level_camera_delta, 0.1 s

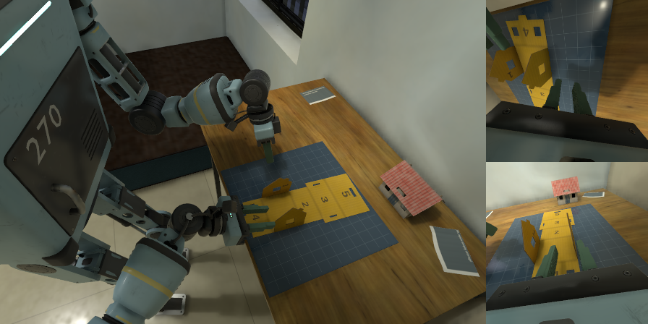R 63 597 278, 91 35 23, 28 -8 -96, 37. L 79 571 461, 23 94 -26, -1 27 96, 22. Base. Camera 1416, 0 79 61, 100 -1 0

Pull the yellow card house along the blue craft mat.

R509496495499500493500 L495501502480458507500 B500500500
